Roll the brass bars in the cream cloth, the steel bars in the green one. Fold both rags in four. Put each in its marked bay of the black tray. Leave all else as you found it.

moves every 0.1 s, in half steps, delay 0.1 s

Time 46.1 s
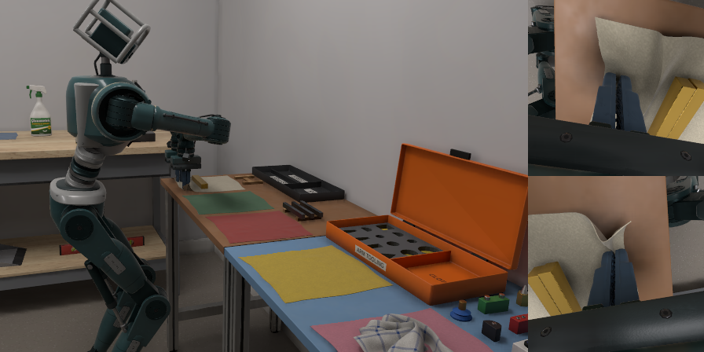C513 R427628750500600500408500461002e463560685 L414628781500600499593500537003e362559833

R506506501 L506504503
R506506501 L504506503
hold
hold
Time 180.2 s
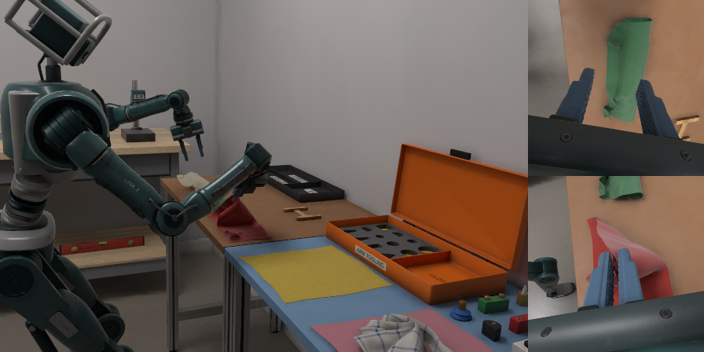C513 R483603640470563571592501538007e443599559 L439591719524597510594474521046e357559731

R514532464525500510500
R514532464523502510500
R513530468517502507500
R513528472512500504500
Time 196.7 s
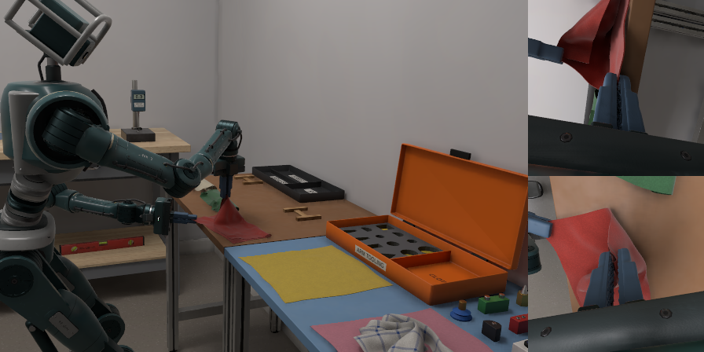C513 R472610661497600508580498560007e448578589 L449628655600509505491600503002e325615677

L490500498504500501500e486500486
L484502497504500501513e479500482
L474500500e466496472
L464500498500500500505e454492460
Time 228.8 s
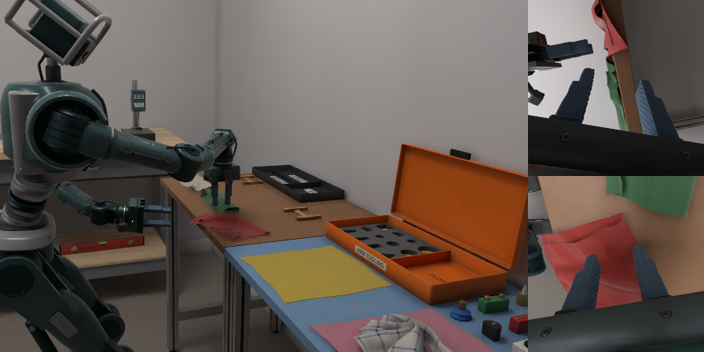C513 R468618666499600499582501557036e450568593 L428628659598508518485591538046e319605695

Le533490534
L500500498498500500500e530492525
L508502489488496498500e524506502
L515502484480494497504e515518482
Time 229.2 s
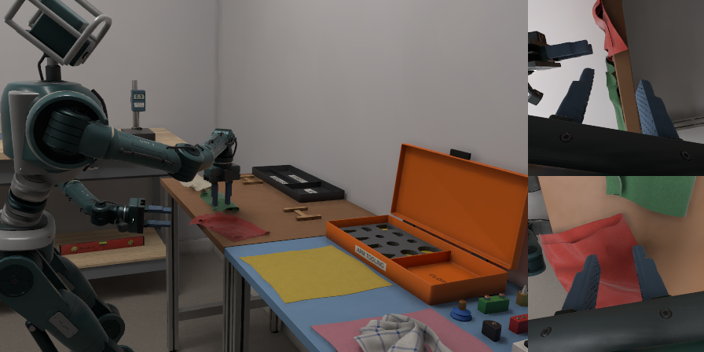C513 R468618666499600499582501557036e450568593 L429628658598508519485593534046e325604700

L512502486484496497500
L505502495492498499500
hold
hold
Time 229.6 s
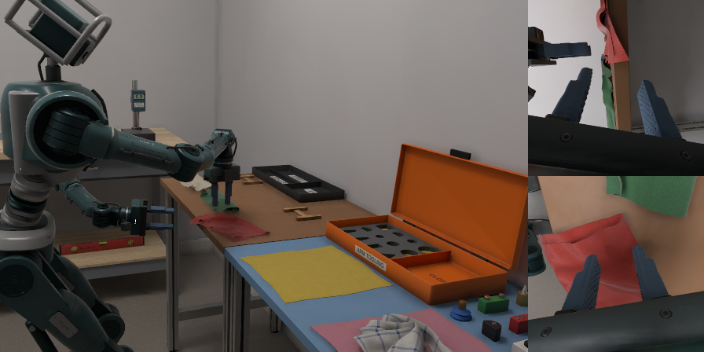C513 R468618666499600499582501557036e450568593 L430628656598509520486596526050e326606697

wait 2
L519502497502504502511
L535504496503506505520
L543504497503508505500
L541504497501508504500
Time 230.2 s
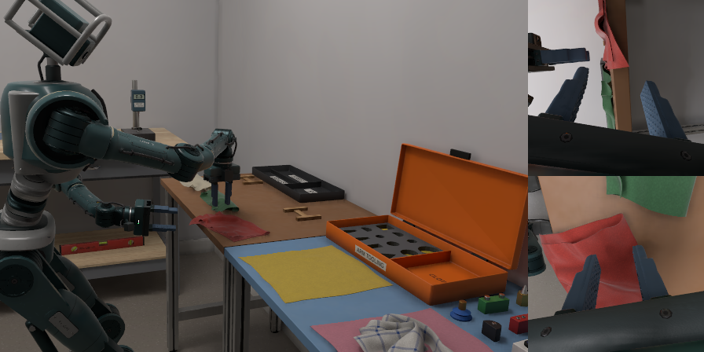C513 R468618666499600499582501557036e450568593 L435629656598510517485595528066e330607697

L536502500502504502500
L530500503
L528502503
L528500503
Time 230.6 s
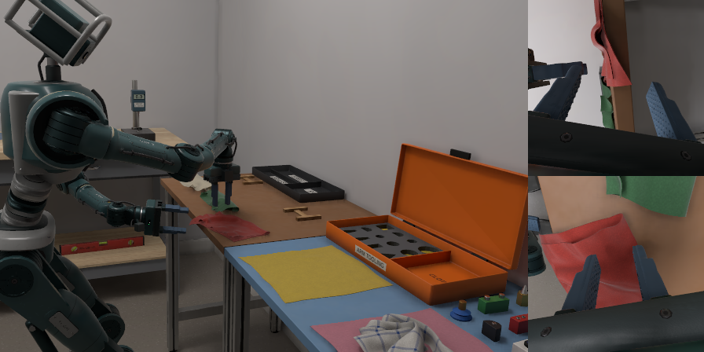C513 R468618666499600499582501557036e450568593 L442630656598512515484594529070e334609697

L528500505
L526500504e522502502
L516500503
hold
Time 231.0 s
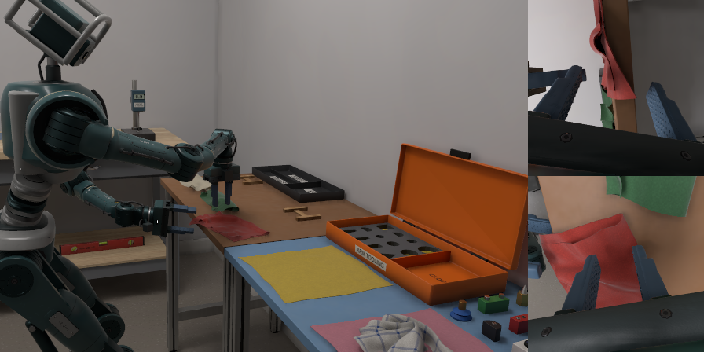C513 R468618666499600499582501557036e450568593 L449630657598512515485594529070e339610696

L500500500
hold
L500500500500500500486
hold
L500498500500500500473
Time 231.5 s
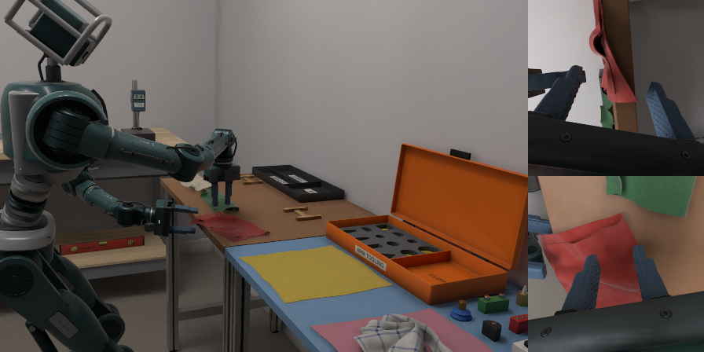C513 R468618666499600499582501557036e450568593 L449630657598512515484594529064e339610696

hold
L500498500500500502477
L500498502
L502498502500500500481
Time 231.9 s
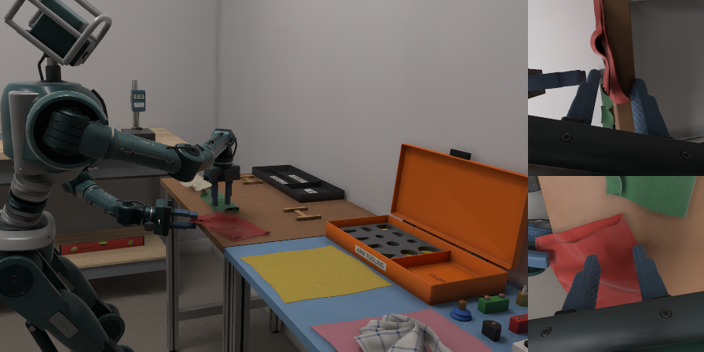C513 R468618666499600499582501557036e450568593 L449629657598513515483594529028e339609696

L502498500
L500496500500500500490
L500496500498500500493
hold
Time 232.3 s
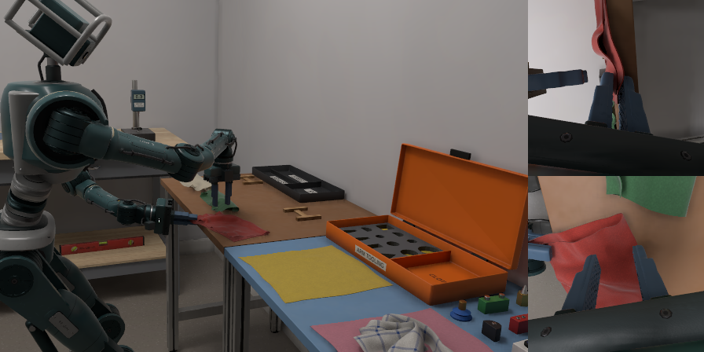C513 R468618666499600499582501557036e450568593 L449628657598512515484594529005e339609696

L500500500500500500495
hold
hold
hold
hold
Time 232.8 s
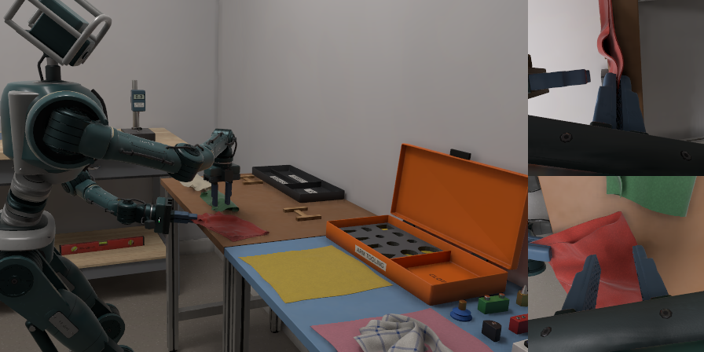C513 R468618666499600499582501557036e450568593 L449628657598511514485595529002e339609696

hold
R498508512500490498503
R496516524502482498500
R496520522502486498500
R500524512500490498500
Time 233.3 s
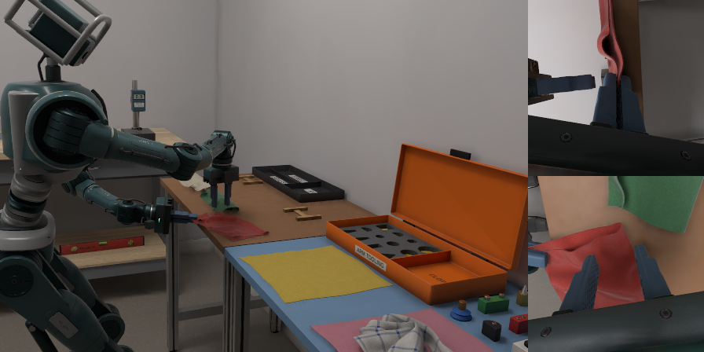C513 R468621669500600500577500564039e447568597 L449628657598511514485595529003e339609696

R499524506
R500522502
R500516502
hold
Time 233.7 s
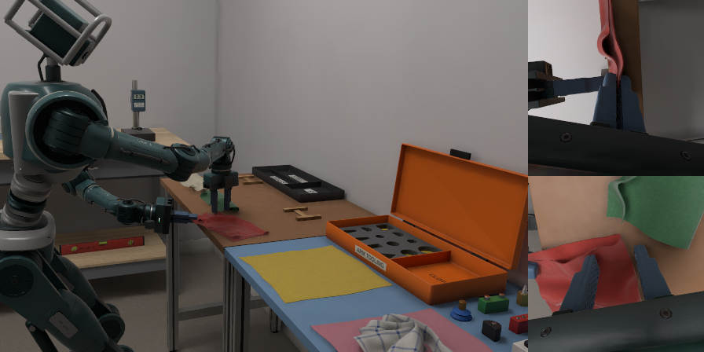C513 R468625670500600500576500565039e446570598 L449628657598511514485595529002e339609696

R500500500
hold
hold
R500504500
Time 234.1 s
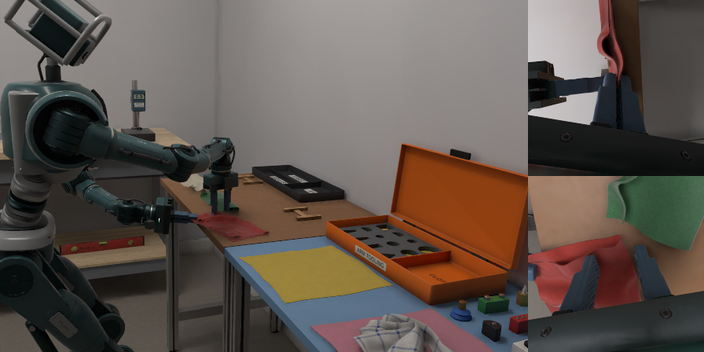C513 R468625670500600500576500565039e446570598 L449628657598511514485595529002e339609696

R500506500
R502508500
R502508500
R500508500
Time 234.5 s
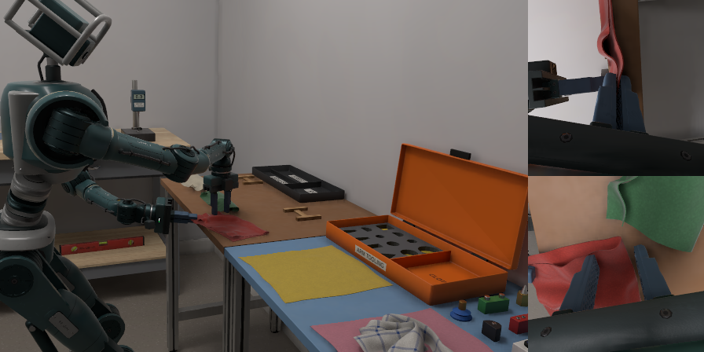C513 R468627670500600500576500565039e445570598 L449628657598511514485595529003e339609696

R500508500
R500510500
R500512500
hold
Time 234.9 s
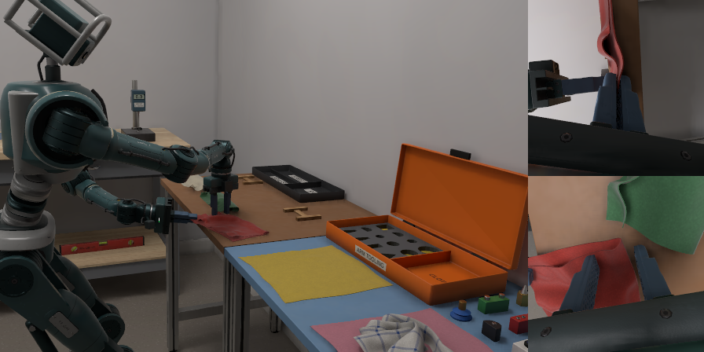C513 R468627670500600500576500566039e445570598 L449628657598511515485595529002e339609696

R500510500500500500497
hold
R500508500500500500496
hold
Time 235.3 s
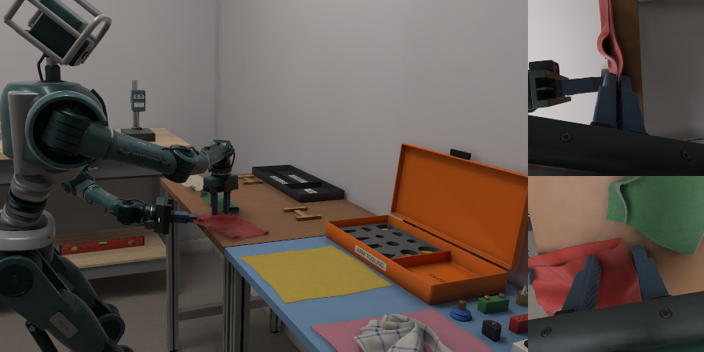C513 R467627670500600500575500566032e445570598 L449628657598511515485595529002e339609696

R500508500500500500496
R500508498
R500508498502502498497
hold
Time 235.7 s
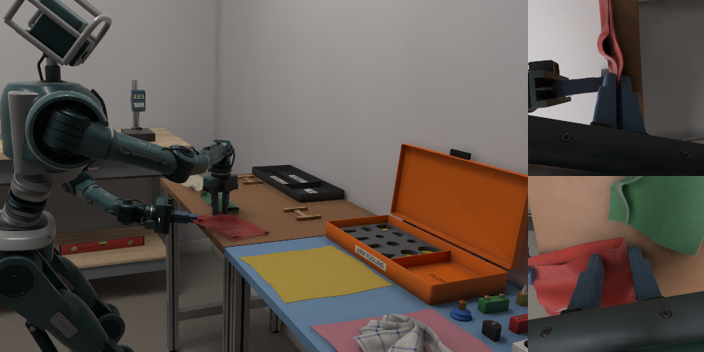C513 R467627670500600500575501566026e445570598 L449628657598511515485595529002e339609696

R500510498500500500497
R498510498
R500508498500500500496
R500510498
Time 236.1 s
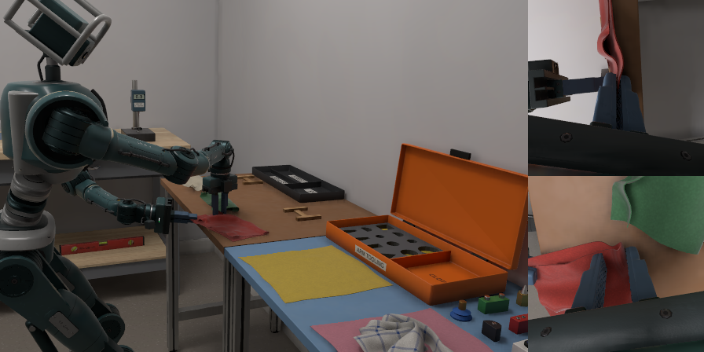C513 R467627669500600500576500566019e446571597 L449628657598511515485595529002e339609696

R500510498500500498497
hold
R500508498500500500497
R500510498
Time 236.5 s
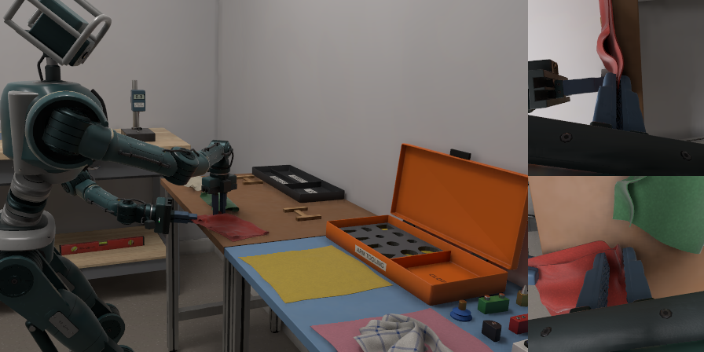C513 R466627669500600500575500566014e446572596 L449628657598511515485595529002e339609696

R500510498500502500496
hold
R500508498500500500497
hold
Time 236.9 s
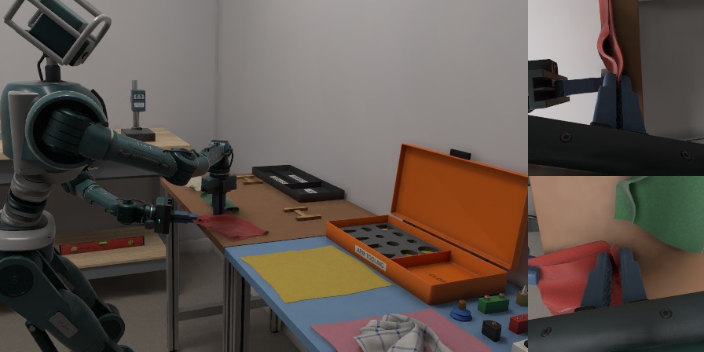C513 R466627669500600501576500565008e446572596 L449628657598511515485595529002e339609696

R499510496498500500497
hold
R499510496500500500503
hold
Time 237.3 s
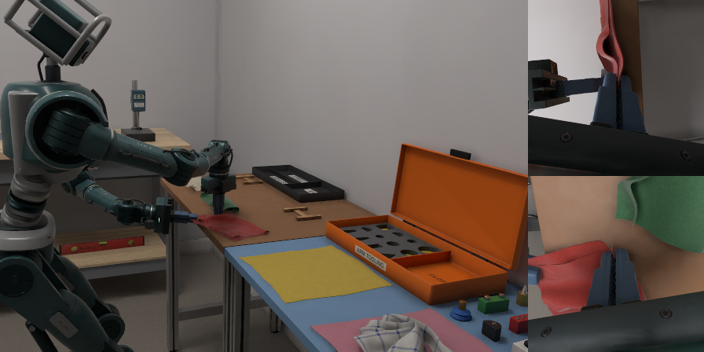C513 R466627669501600501575499566003e446572595 L449628657598511514485595529002e339609696

R502502500 L500500500500500500500
hold
R500502500
hold
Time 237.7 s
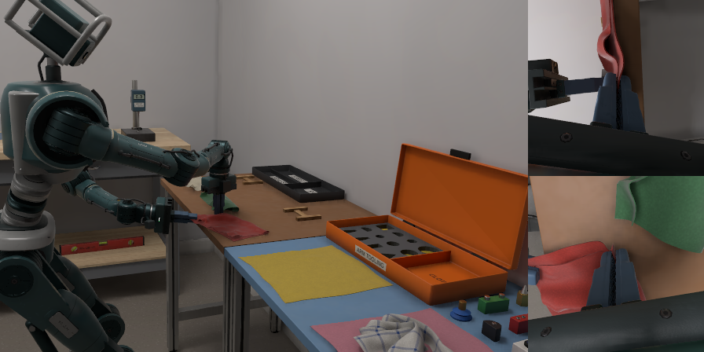C513 R466627669500600500575499566003e446572596 L449627657598511514485595529002e339609696

R500502500
hold
R500502500500500500495
hold
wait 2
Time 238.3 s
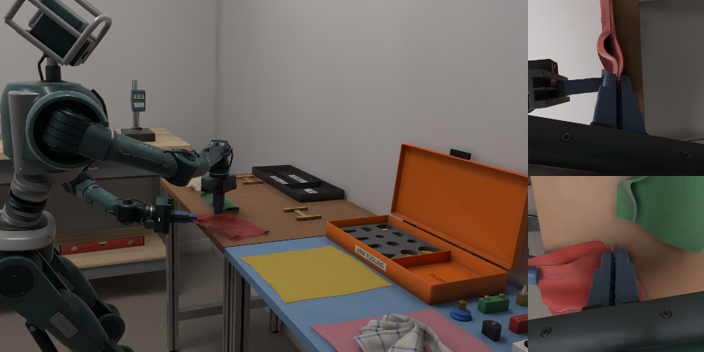C513 R466627669500600500576499566002e446572596 L449627657598511514485595529002e339609696

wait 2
R503490496502500502500 L502492498513502504500
R505480495504502503500 L505480495525502506500
R505474493504502503500 L505474493530502505500
R505476493504502503500 L505474493530504505500
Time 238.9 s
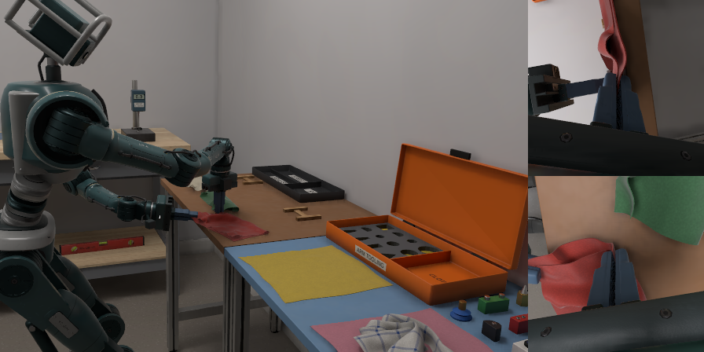C513 R467624668499600502576499565002e448572593 L450624656598512515482589543002e341609697

R505476493503502505500 L505474493530504505500
R505476493503502505500 L505474493532504505500
R508476491507502505500 L508476491532504505500e525496508
R510476489511502508500 L512474490530504505500e529496507
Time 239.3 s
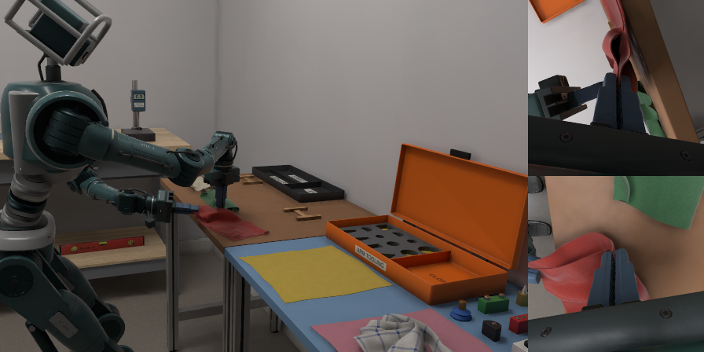C513 R468618666495600506577500564002e451571590 L451618654598513515481575563002e345608699

R512476486513504510500 L514476488530504505500e528498501
R512476486513504510500 L512476486530504503500e529498499
R512478486514504512500 L513476484530504503500e531498499
R513478484514502512500 L515476484530502505500
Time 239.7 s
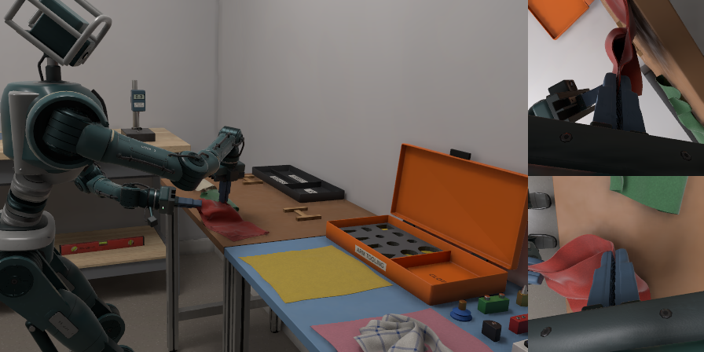C513 R471613663487598517579500561002e454572583 L454613651598512515481558579002e351608699

R515478484515502510500 L514478486530504505500
R514478486513504510500 L514478486532504505500
R514480486515504510500 L515480484532504505500
R515484484516504511500 L515482484530502505500
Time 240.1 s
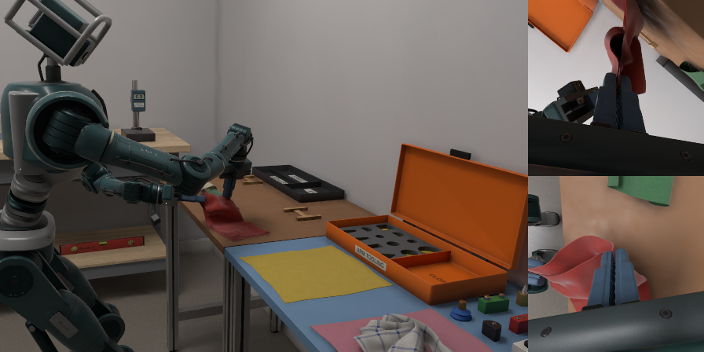C513 R474608660480594527580500560002e456574577 L458608648598513515481537591002e358607698

R514486486516504511500 L517486484530502505500e535494496
R514488486516504511500 L517488484529502507500
R515490484515504510500 L517490484529502507500
R517490484516506511500 L517490483532502505500
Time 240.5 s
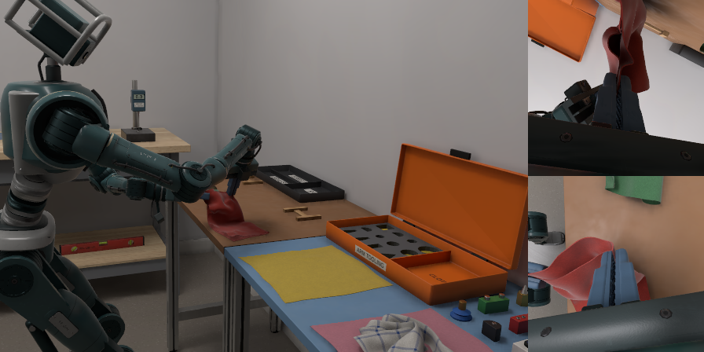C513 R477606657474589538582500557002e457576572 L461606645598514516481518597002e364607697

R516488486516506511500 L517490484530502505500
R514490486516504511500 L515490484529502507500
R517490484516504511500 L515490482529504507500e535488494
R515492484516504511500 L517492483529504507500e535488494
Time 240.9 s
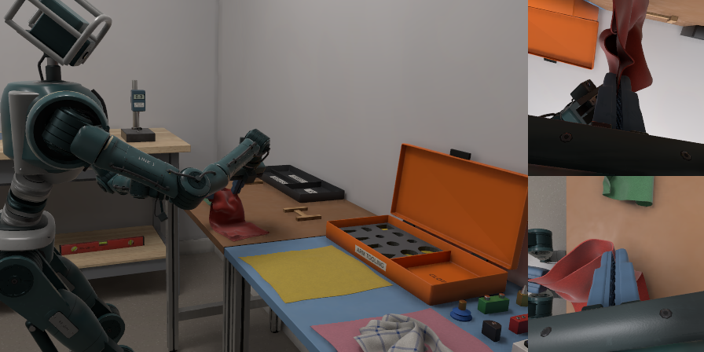C513 R481603653467579551584500554002e457580565 L465603641597514518484491598002e373605694

R515498484516504511500 L517498483529502507500e532492489
R515506484515506510500 L515506482530502505500e529494486
R517512483513506508500 L515512480532502505500e527494486
R515514482513506506500 L515514480531504507500
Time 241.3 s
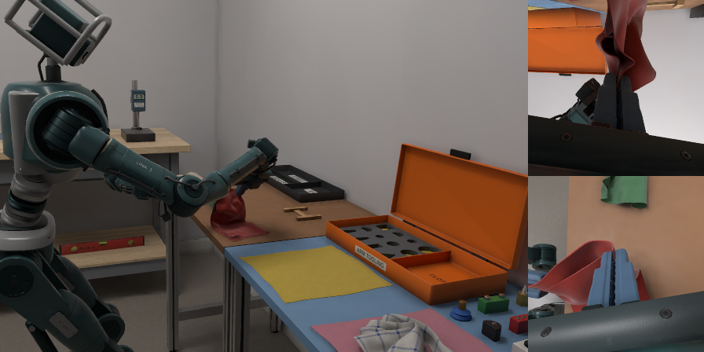C513 R484604649464570561586500551002e456583560 L469604637597514519486467594002e380603691

R515516482513506506500 L515516480529504509500
R515516482515506507500 L515518480529502507500
R515518482515506507500 L516518478529504507500
R515518482513506508500 L516518478529504507500
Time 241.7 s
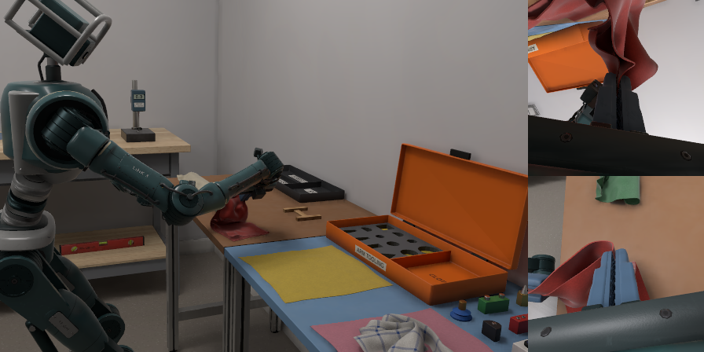C513 R487607646463562569588499548002e454587557 L472608633597515520490449585002e384603688

R517518483513506508500 L514518478529504507500
R517516483513504506500 L514518478529504507500e525490482
R515518480513504506500 L514520478529504507500e528490480
R515520480513506506500 L516520476529504509500
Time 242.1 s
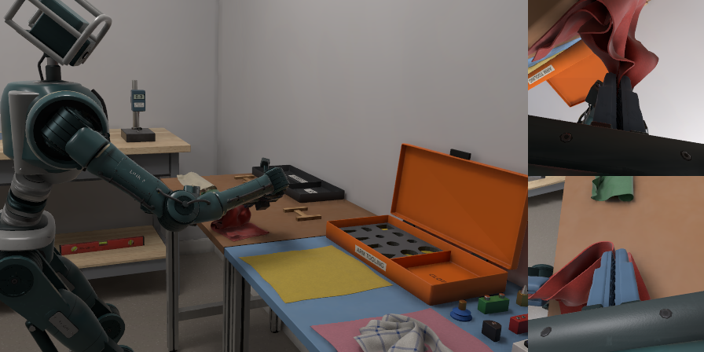C513 R491611641462551577590500544002e452591554 L476612628596516522496428570002e390601683

R517522483513506506500 L514522476527504508500
R517524481512506504500 L516524474527502508500
R517524483512504504500 L516526474527502508500
R517524481511504506500 L514524474527504508500
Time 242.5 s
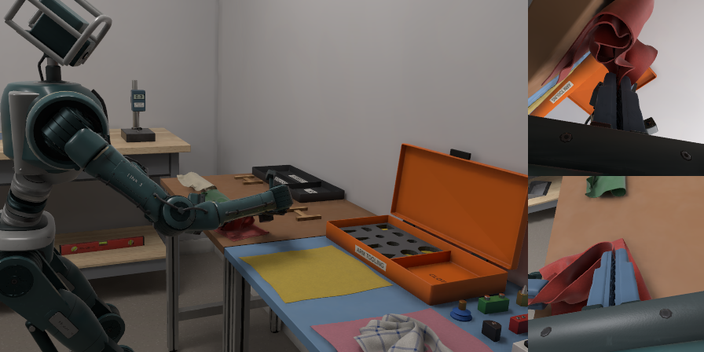C513 R494616636463542583591500541002e450593552 L480618623596517524502415553002e395600676

R515524480511504506500 L514524474527504508500
R515522482512504504500 L514524476525504508500
R510514491508504501500 L508516485515502505500
hold
